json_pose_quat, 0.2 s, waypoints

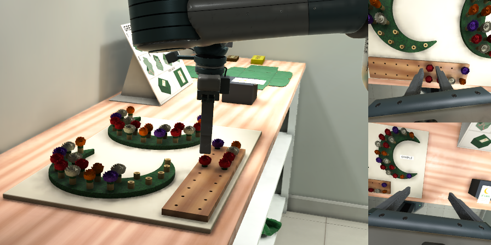R 516 -301 1103, 0 0 -100, 0 -100 0, 128. L 450 120 937, 0 0 -100, 23 -97 0, 40. Base. Camera 179 1230 1317, 27 -92 -28, -96 -29 4
{"right": {"position": [0.516, -0.301, 1.103], "rotation": [0.000, 1.000, 0.000, -0.001], "gripper": 0.128}, "left": {"position": [0.450, 0.120, 0.937], "rotation": [0.001, -0.993, -0.118, 0.001], "gripper": 0.040}, "base": [0.000, 0.000, 0.000]}

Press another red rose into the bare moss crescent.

{"left": {"position": [0.450, 0.119, 0.935], "rotation": [0.001, -0.994, -0.112, 0.002]}}
